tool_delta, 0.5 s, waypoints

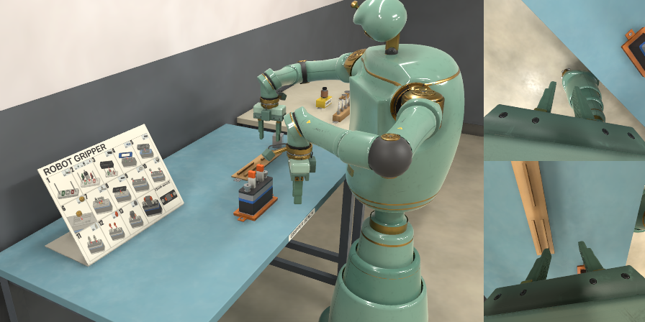R 91 690 1747, 1 100 0, 92 -1 -40, 53. L 139 661 1228, -1 100 0, 1 0 100, 32. Base. Camera 845, -1 41 91, 100 2 0

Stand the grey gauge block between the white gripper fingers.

R681458538501501489508 L500500500500500500500 B500500500
